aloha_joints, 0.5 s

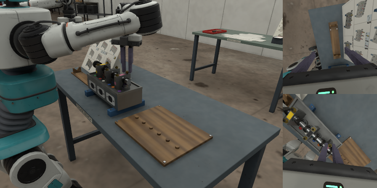R joints 107 39 -99 103 -77 89 -146, 446 -159 182, 0 0 -100, 49 -87 0, 19. L joints 105 62 -91 102 -80 101 -57, 443 324 215, 0 0 -100, 99 -15 0, 128. Torso joints 359. Base. Camera -178 -865 504, 65 63 -43, 70 -71 1
[1.838, 1.076, -1.586, 1.786, -1.400, 1.756, -1.001, 1.00, 1.861, 0.676, -1.720, 1.800, -1.341, 1.551, -2.545, 0.15, 0.359, 0.000, 0.000, 0.000]

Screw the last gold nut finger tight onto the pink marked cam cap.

[1.838, 1.076, -1.586, 1.786, -1.400, 1.755, -1.001, 1.00, 1.867, 0.675, -1.727, 1.801, -1.338, 1.547, -2.340, 0.00, 0.359, 0.000, 0.000, 0.000]
